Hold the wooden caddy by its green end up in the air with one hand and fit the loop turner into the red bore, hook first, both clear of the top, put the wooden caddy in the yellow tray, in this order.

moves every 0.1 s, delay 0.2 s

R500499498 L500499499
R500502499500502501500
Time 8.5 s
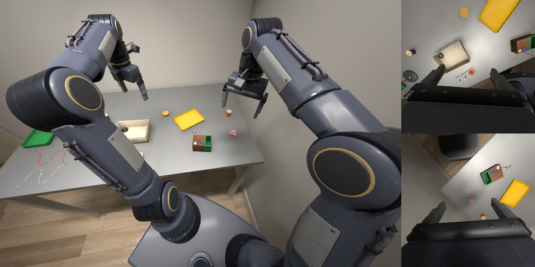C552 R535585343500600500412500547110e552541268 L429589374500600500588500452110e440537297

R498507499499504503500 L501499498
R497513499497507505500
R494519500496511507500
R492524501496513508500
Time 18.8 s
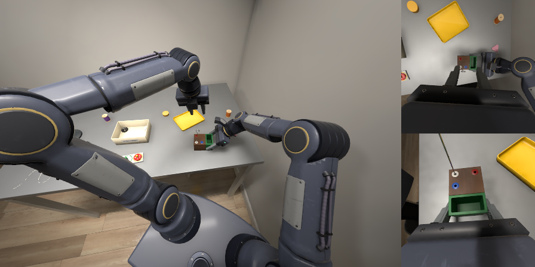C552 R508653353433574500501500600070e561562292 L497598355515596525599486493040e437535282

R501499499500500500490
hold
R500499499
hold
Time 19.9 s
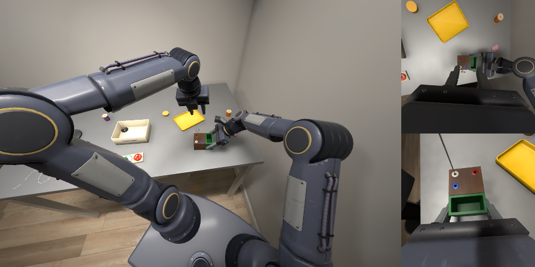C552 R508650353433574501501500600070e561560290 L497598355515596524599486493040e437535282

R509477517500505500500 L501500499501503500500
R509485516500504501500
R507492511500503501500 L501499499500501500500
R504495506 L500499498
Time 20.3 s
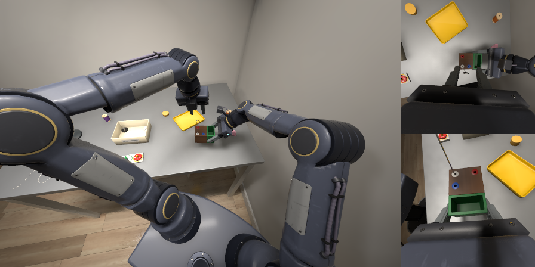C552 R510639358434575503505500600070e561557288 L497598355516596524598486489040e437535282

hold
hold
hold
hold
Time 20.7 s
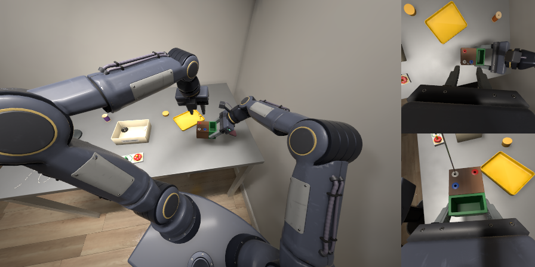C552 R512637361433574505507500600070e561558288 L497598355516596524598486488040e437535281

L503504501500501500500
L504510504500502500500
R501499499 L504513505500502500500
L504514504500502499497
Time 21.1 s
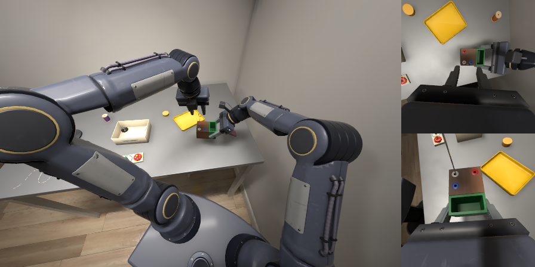C552 R512637361433574505507500600070e561558289 L497600356517596524598486487040e437535282

L504512503500501499496
L503510502
L502505500
L501501499
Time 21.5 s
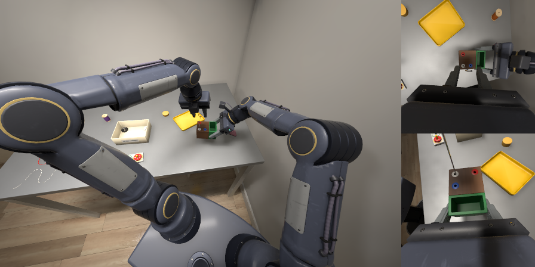C552 R512637361433574505507500600070e561558288 L499606358518596523598485485038e438535286

hold
L500499499500500500497
hold
L500500498500500500497
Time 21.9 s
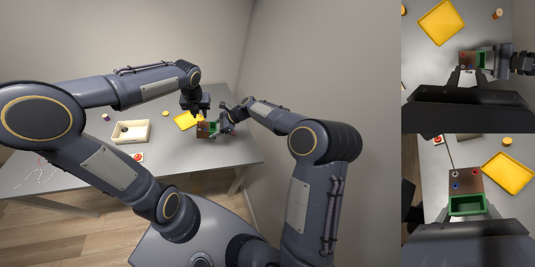C552 R512637361433574505507500600070e561558288 L499607359518596523598485485033e439535287

hold
L501499499500500500497
hold
L500499499500500500497
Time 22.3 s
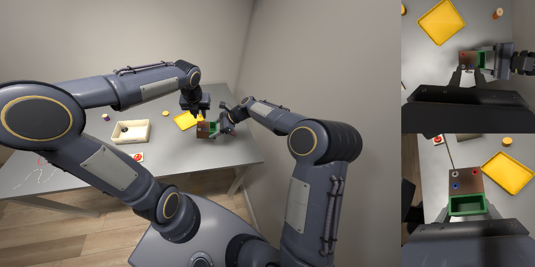C552 R512637361433574505507500600070e561558288 L499607359518596523598485485027e439535286

L500499498
L500499498500500500497
hold
L501499499500500500497
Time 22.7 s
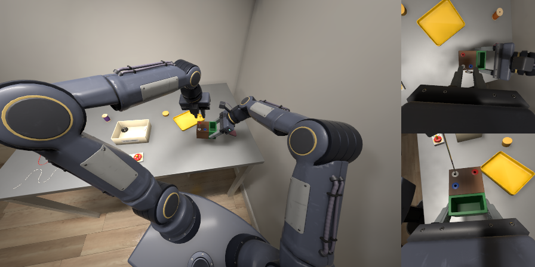C552 R512637361433574505507500600070e561558288 L499607359518596523598485485021e439535287

hold
L500499499501500501497
hold
L500499498500500500500
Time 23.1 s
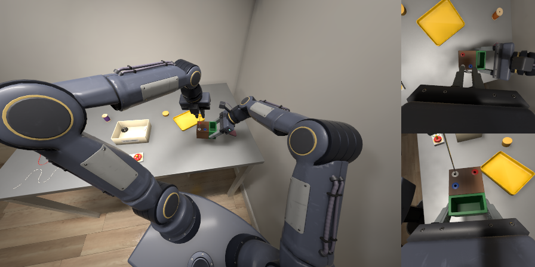C552 R512637361433574505507500600070e561558288 L499607359518596523598485485017e439535287

hold
hold
L501495499
L501489499
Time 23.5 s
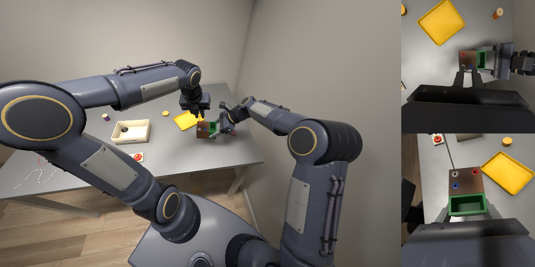C552 R512637361433574505507500600070e561558288 L499607359518596523598485485017e439535287

L500483499
L500478498
L500475498
L500476499
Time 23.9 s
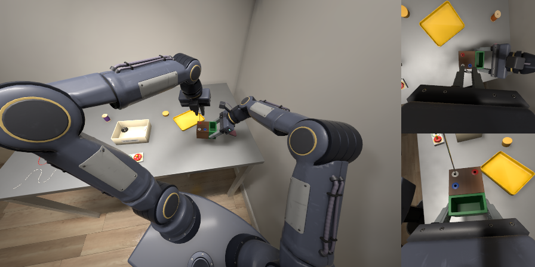C552 R512637361433574505507500600070e561558288 L499601359518596523598485485017e438535286

L500480499
L501485499
L500492503501500500500
L500497508501500499500
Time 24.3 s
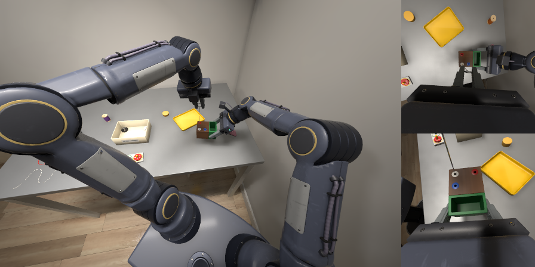C552 R512637361433574505507500600070e561558288 L499592359518596523598485485017e438535285

L499500514502500498500
L500501518502500498500
L500502515502500498500
L500502510
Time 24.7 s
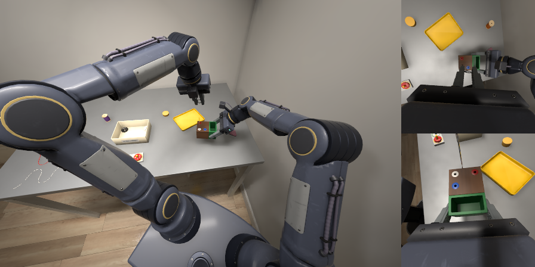C552 R512637361433574505507500600070e561558288 L499591364520595525597484484017e439535287

L500502504
L500503501501500500500
hold
hold
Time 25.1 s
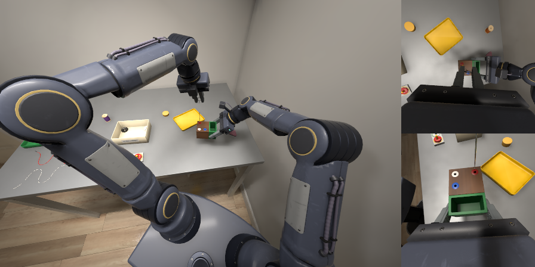C552 R512637361433574505507500600070e561558288 L499593368521594526597483484017e440535290

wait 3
L501500498
L501501498
L500502498
L500502498
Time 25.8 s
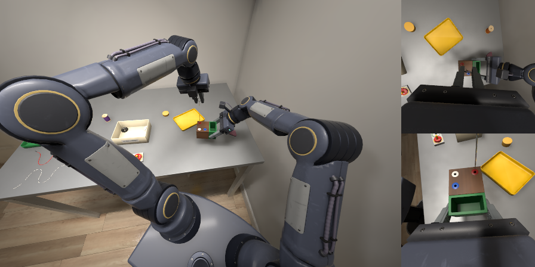C552 R512637361433574505507500600070e561558288 L499593368521594526597483484017e440535289

L500503498
L501504498
hold
L500500499
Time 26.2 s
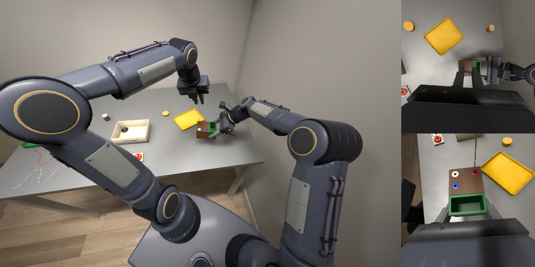C552 R512637361433574505507500600070e561558288 L499595368521594526597483484017e440535289

hold
hold
L501504499
L501510499
L501515498500500501500
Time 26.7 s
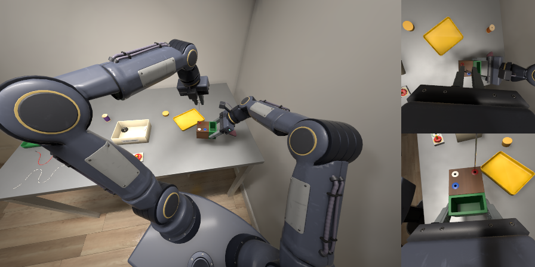C552 R512637361433574505507500600070e561558288 L499595368521594526597483484017e440535289

L501518498
L501516499
L501513498
L501509498
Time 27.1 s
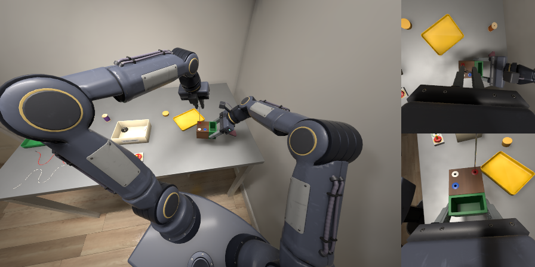C552 R512637361433574505507500600070e561558288 L499602368520594526597483484017e440535290

L501506499
hold
hold
hold
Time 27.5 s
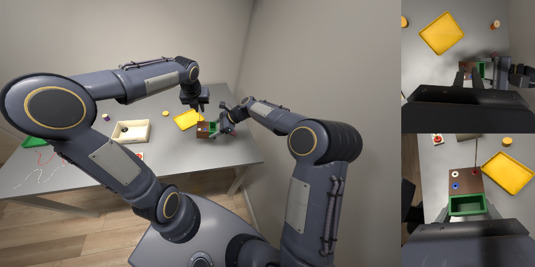C552 R512637361433574505507500600070e561558288 L499607368520594526597483484017e440535291

L500500498500500501519
hold
hold
hold
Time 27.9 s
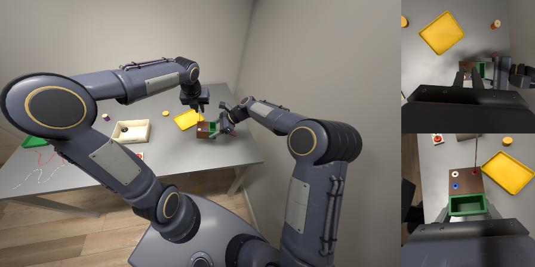C552 R512637361434575505507500600070e561558288 L499607368520594526597484484017e440535291

hold
hold
hold
hold
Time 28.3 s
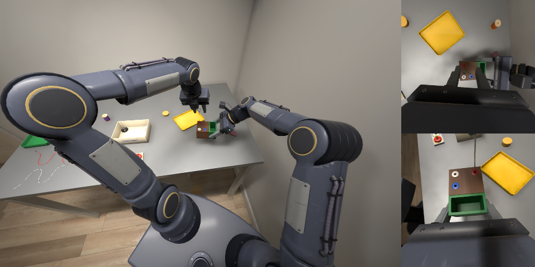C552 R512637361433574505507500600070e561558288 L499607368520594526597484484036e440535292

L499490497500500500504
R500499499500501501500 L496482495
R496499503500504501500 L487476496
R492499509501507500500 L477475501
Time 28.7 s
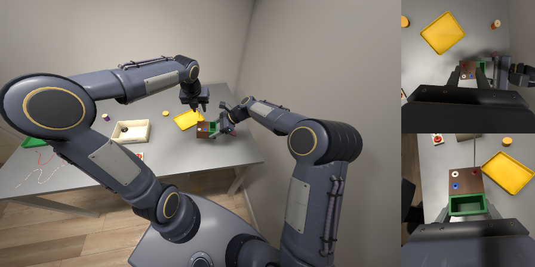C552 R512637361433574505507500600070e561558288 L499606367519595526598484484036e440535291

R486499516501511500500 L465482510
R483499521500515501500 L457492517
R480500524500518501500 L453496520
R479500526501519500500 L452496521
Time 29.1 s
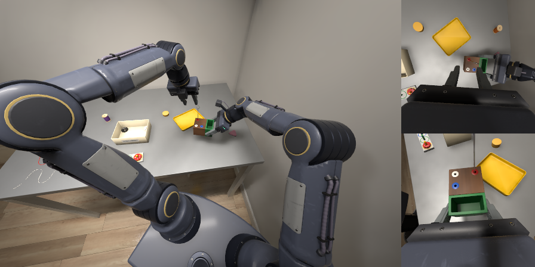C552 R508637367434574514521500598070e559558289 L487596370520594526597484484040e438535286

R479499526501519500500 L452495521
R480499525501519501500 L454496520
R481500525501519501500 L454496520
R480500526501519500500 L453496520
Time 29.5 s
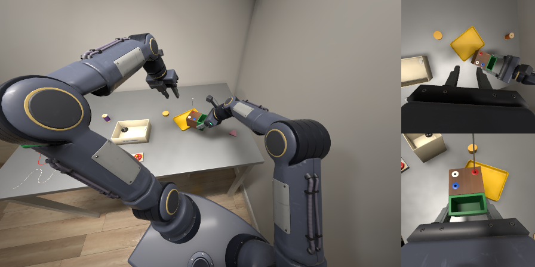C552 R499638379441574532548500588070e549560290 L465595380520594526597484484040e439535287

R480500525500518500500 L454496520
R480500524501518501500 L454496520
R482503523501518501500 L456496519
R484508521501516500500 L459496518
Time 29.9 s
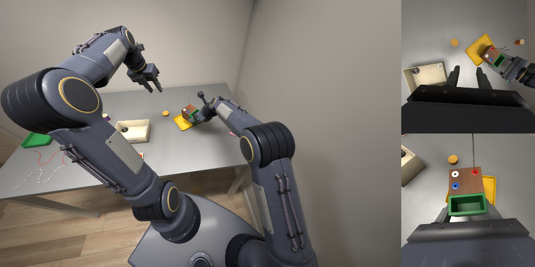C552 R490638390452574547570500571070e536564291 L445593390520595526597484484040e440537295

R489513513501510500500 L470497513
R496515505501505500500 L481498508
R500508500 L492498502
hold
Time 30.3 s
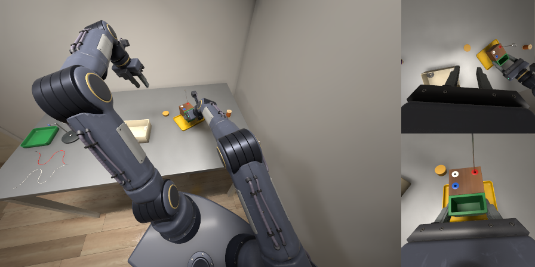C552 R484644398462574556583500556070e523573292 L430593397520595526597484484040e439541305

hold
R501499499
R501500499
R501507498
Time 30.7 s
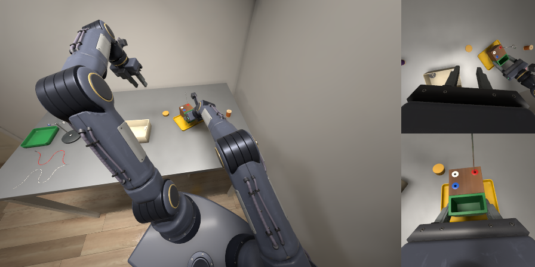C552 R484645398463574556583500555070e522574293 L428592398520595526597484484040e438541307

R501513498500499501500
R501514499
R500509499
R500505498501500500500 L500498499
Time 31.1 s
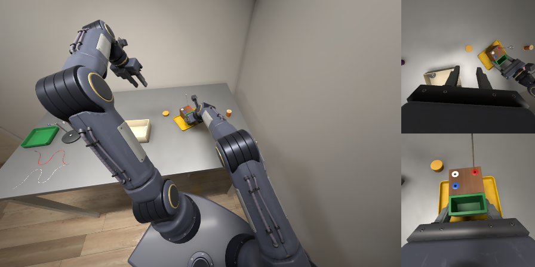C552 R484650398462574556583500556070e522576294 L428592398520595526597484484040e439541307

R501503498
hold
hold
R501502499500500499522
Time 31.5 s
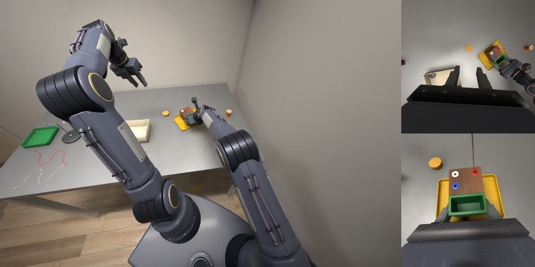C552 R484652398462573556583500556070e523577295 L428592398520595526597484484040e439541307

hold
hold
hold
hold
hold
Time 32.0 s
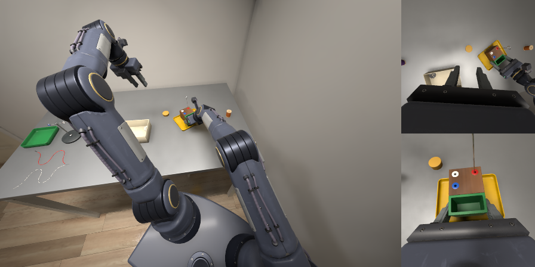C552 R484652398462574556583500556080e522577295 L428592398520595526597484484040e439541307

R502495496
R505489491
R509481486
R513472481
